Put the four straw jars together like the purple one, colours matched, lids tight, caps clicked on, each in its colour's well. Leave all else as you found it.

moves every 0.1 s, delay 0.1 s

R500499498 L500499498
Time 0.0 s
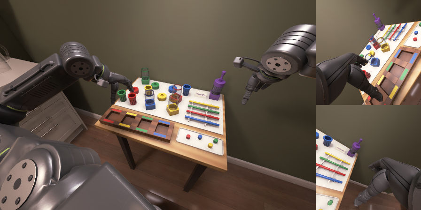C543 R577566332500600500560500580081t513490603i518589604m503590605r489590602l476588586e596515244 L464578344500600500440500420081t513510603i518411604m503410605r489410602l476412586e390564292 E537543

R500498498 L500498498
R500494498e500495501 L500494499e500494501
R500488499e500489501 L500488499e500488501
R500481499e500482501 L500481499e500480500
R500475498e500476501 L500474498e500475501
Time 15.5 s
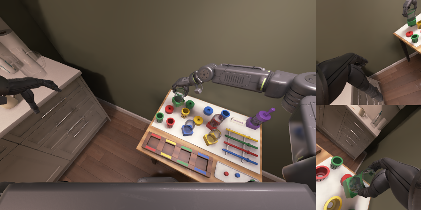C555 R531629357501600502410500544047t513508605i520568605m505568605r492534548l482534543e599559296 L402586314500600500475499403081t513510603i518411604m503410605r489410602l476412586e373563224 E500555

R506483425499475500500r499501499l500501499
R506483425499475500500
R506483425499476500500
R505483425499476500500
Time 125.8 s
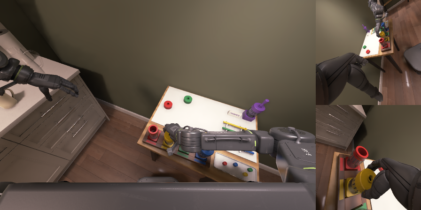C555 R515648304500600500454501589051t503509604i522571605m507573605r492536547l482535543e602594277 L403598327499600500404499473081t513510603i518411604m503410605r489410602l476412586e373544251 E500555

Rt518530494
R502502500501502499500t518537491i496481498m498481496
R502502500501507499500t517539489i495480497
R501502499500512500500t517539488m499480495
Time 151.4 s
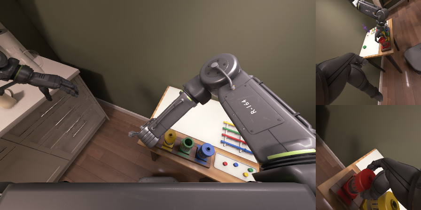C555 R495648312499600500521500598053t505506604i523571605m508573605r492536547l482535543e545557312 L403598326499600500404499473081t513510603i518411604m503410605r489410602l476412586e374544250 E500555

Rt500499500i500502500m500502500
R500500499500501500500t500498500i500502500m500503500
R500496499500500500500t503492499i499507500m499507500r500499502l500499501
R500486499500500500500t505489500i498512500m498512500r500499503l500499503e499486501
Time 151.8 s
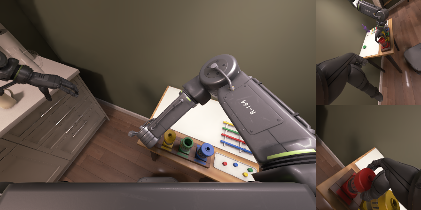C555 R494648312499600500523501597058t505504604i523574605m508576605r492536547l482535543e544558311 L403598326499600500404499473081t513510603i518411604m503410605r489410602l476412586e373544250 E500555

R502475501500499500500t506489500i497510500m498512500r500497504l500498506e503476502
R505465504500495500500t505494501m499507500r500499505e511468502 Le500500502
R512465512500490500500m499501500l500500503e524467502
R524479526500486500500t502501501m499497500r500500503l501500501e541476501 Le501496503
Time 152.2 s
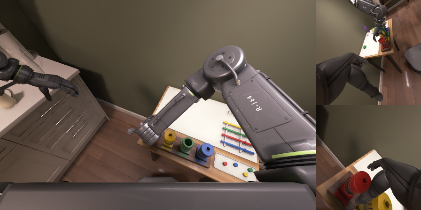C555 R495641313499600500520501598081t511492604i520585605m506588605r492533552l482533548e545552312 L403598326499600500404499473081t513510603i518411604m503410605r489410602l476412586e373544250 E500555

R535496538500485500500l501500501e552491499
R543510547500486500500m500498500r500500502e561505497 Le501495503
R545517550501488500500l500500501e564518493 Le501496502
R546519551501491500500l500500501e563529488
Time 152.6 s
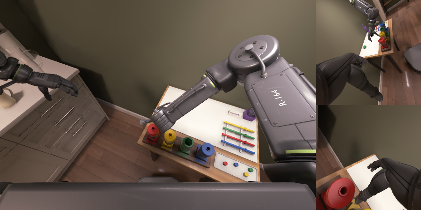C555 R504639325499600499505501600079t512493604i520585605m505585605r492534554l482533549e559546312 L403597326499600500404499473081t513510603i518411604m503410605r489410602l476412586e373544250 E500555

R547522550501494500500r500500501e559536484
R548522550501498500500e552539481
R548523550501501500500e540533482 Le500503501
R548523551e527524486
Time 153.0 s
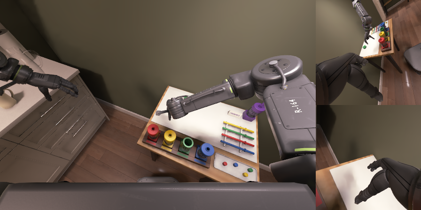C555 R518646341499600499498501600079t512494605i520585605m505585605r492534555l482533550e578556308 L402598326499600500404499473081t513510603i518411604m503410605r489410602l476412586e373543250 E500555

R548522551e516515491
R547522552501499500500e511518492
R547521551501497500500e508517493
R547521551501495500500e500517497
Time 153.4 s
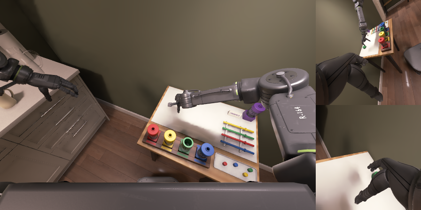C555 R532653357500600499499501600079t512494605i520585605m505585605r492534555l482533550e585562304 L402598326499600500404499473081t513510603i518411604m503410605r489410602l476412586e373544250 E500555

R547522551501494500500e493517499
R545522550501494500500e486520501
R541519547e481524502
R534516539502497500500e480524501
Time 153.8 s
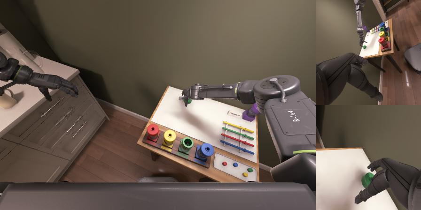C555 R546660373500600499492501600079t512494605i520585605m505585605r492534555l482533550e585567303 L402598326499600500404499473081t513510603i518411604m503410605r489410602l476412586e373544249 E500555

R525510529e482521501
R515506517e487515500
hold
hold
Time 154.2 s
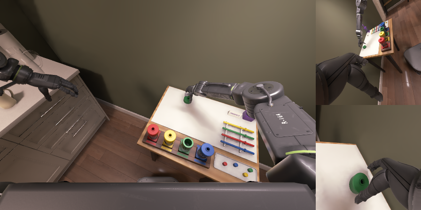C555 R554663382500600500490500600079t512494605i520585605m505585605r492534555l482533550e580573303 L402598326499600500404499473081t513510603i518411604m503410605r489410602l476412586e373544249 E500555

hold
hold
hold
R500506498t500504500i500495500m500495500
R500513498
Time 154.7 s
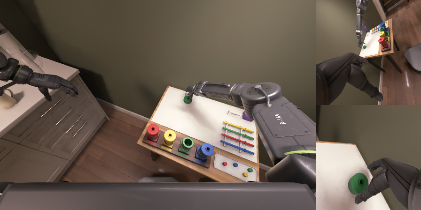C555 R554664382500600500491500600079t512494605i520585605m505585605r492534555l482533550e579574304 L402598326499600500404499473081t513510603i518411604m503410605r489410602l476412586e373544249 E500555

R500519498t500504500i500495500m500495500
R500520499t500504500i500495500m500495500e483523496
R500518499t500504500i500495500m500495500
R501515498t500504500i500495500m500495500
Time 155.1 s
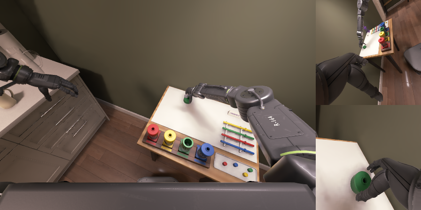C555 R554668383500600500491500600068t513499605i520579605m505579605r492534555l482533550e576579303 L402598326499600500404499473081t513510603i518411604m503410605r489410602l476412586e373544249 E500555

Rt500504500i500495500m500495500
Rt500504500i500495500m500495500
Ri500495500m500495500
Rt500499500i500500499m500495500
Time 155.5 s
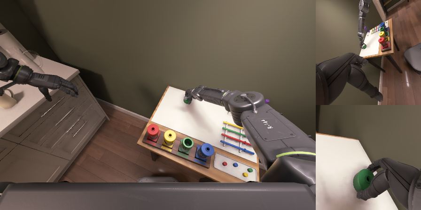C555 R554672383500600500491500600058t513503605i520573605m505574605r492534555l482533550e573583302 L402598326499600500404499473081t513510603i518411604m503410605r489410602l476412586e373544249 E500555

Rt500506500i500497500m500497500
Rt501522499i499491500m500492499r500500498l500500498
Rt502537494i499483499m500486497
Rt503539492i498481498m500483496r500500497l501500498
Rt503538491i498479497m499481495l501501498
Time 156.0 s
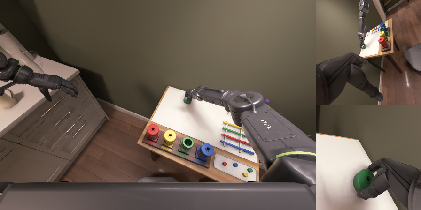C555 R554673383500600500491500600053t512505605i520571605m505571605r492534554l482533549e573583302 L402598326499600500404499473081t513510603i518411604m503410605r489410602l476412586e373544249 E500555

Rr500500498
Rr500500498l500500498
Rm500481495r500500498l500500498
R500500497
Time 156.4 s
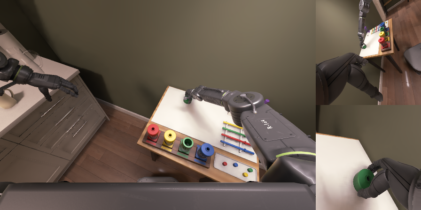C555 R554673383500600500491500600052t513506605i520571605m504571605r492534552l483534547e573583302 L402598326499600500404499473081t513510603i518411604m503410605r489410602l476412586e373544249 E500555

Rr500500498l500500498
hold
hold
Rr500501498l500501499
hold
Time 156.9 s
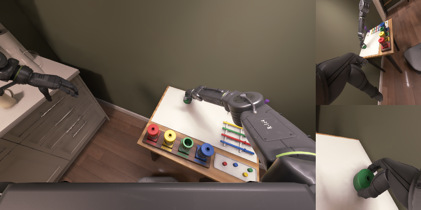C555 R554673383500600500491500600052t513506605i520571605m504571605r492533549l482533544e573583302 L402598326499600500404499473081t513510603i518411604m503410605r489410602l476412586e373544250 E500555

hold
R501488497500493500500
R501477495500485500500
R499468489499473500500r499501499l500501499
R498465480499463500500
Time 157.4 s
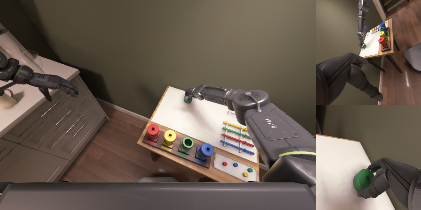C555 R554671382500600500485500599052t513506605i520571605m504571605r492534548l482534544e575581302 L402598326499600500404499473081t513510603i518411604m503410605r489410602l476412586e373544249 E500555

R495468469499454500500
R493471462501448501500
R491475457501445502500
R491478454501443502500
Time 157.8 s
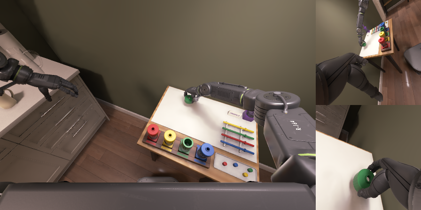C555 R552661373502600499440502580052t513506605i520571605m504571605r491535547l482535543e588577298 L402598326499600500404499473081t513510603i518411604m503410605r489410602l476412586e373544249 E500555

R491480453500443502500
R491482452500443502500t502537490r500501500e511502491
R491483452500444502500e506498497
R491483452500444501500
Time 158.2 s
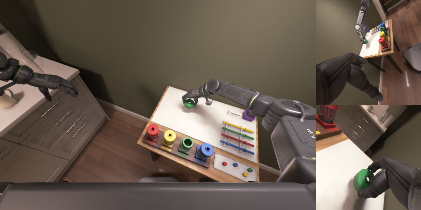C555 R550656361501600500408501539052t513506605i520571605m505571605r491535547l482535543e596579292 L402598326499600500404499473081t513510603i518411604m503410605r489410602l476412586e373544250 E500555

R491483451499444501500
R491483449499444501500
R491483447499444501500
R491482447499444500500e498485509
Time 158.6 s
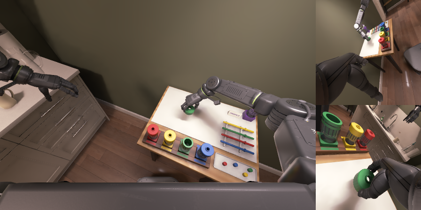C555 R546650345500600501403500474052t512506604i520571605m505571605r491536547l482535543e598578292 L402598326499600500404499473081t513510603i518411604m503410605r489410602l476412586e373544250 E500555

R491482448499444500500e495474515
R491483450499444500500e490464521
R492484451499444500500e485459524
R492485452498444499500e478456526
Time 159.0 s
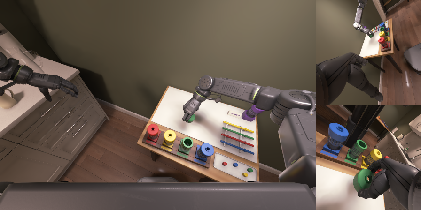C555 R543645330499600502435501424052t512506604i520571605m505571605r491536547l482535543e597571295 L402598326499600500404499473081t513510603i518411604m503410605r489410602l476412586e373544250 E500555

R493485453498444499500e473454526
R494485455499444499500e471457523
R495485456499444499500e468460521
R496486458499444499500e466464518 Le501497502
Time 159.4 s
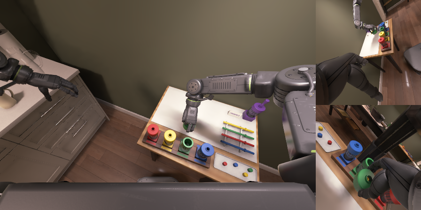C555 R540641316499600501488501401052t512506604i520571605m505571605r491536547l482535543e591558302 L402598326499600500404499473081t513510603i518411604m503410605r489410602l476412586e373544249 E500555

R496487460499444499500e462466517
R496488463499444499500e457467516
R496489466499444499500e453468514
R496492469499445499500e452472512
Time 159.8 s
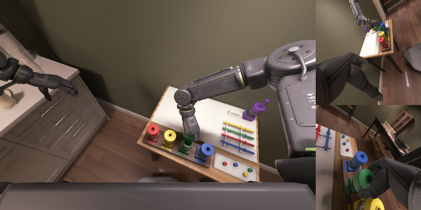C555 R538637304499600501546501411052t512506604i520571605m505571605r491536547l482535543e581547307 L402598326499600500404499473081t513510603i518411604m503410605r489410602l476412586e373544250 E500555

R498499476499449499500
R499506483500454499500
R500508489500467499500
R501506494500480500500
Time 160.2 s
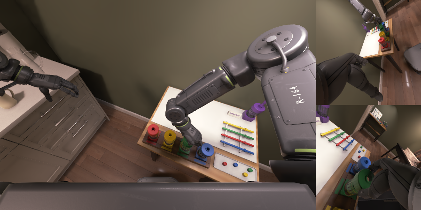C555 R537637297500600500585500448052t512506604i520571605m505571605r491536547l482535543e568541311 L403598326499600500404499473081t513510603i518411604m503410605r489410602l476412586e373543250 E500555

hold
hold
hold
hold
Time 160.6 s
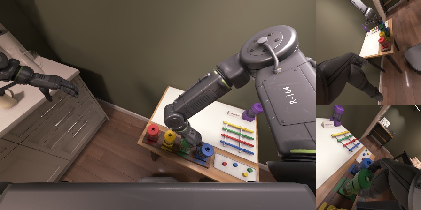C555 R537638296500600500591500459052t512506604i520571605m505571605r491536547l482535543e564541311 L403598326499600500404499473081t513510603i518411604m503410605r489410602l476412586e373543250 E500555

hold
hold
R501500500
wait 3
R501504499501500499500
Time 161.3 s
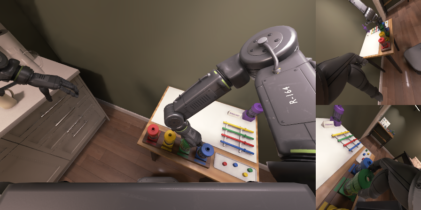C555 R537638296500600500591500459052t512506604i520571605m505571605r491536547l482535543e564541311 L403598326499600500404499473081t513510603i518411604m503410605r489410602l476412586e373543250 E500555

R500508498
R500511498
R501511498
R502511499
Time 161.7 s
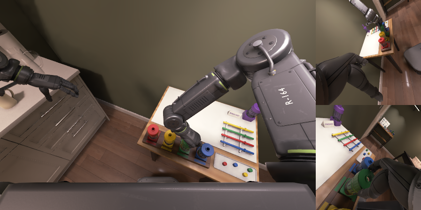C555 R537640296501600501591499459052t512506604i520571605m505571605r491536547l482535543e563543311 L403598326499600500404499473081t513510603i518411604m503410605r489410602l476412586e373543250 E500555

R502511499
R502512499
R501513499
hold
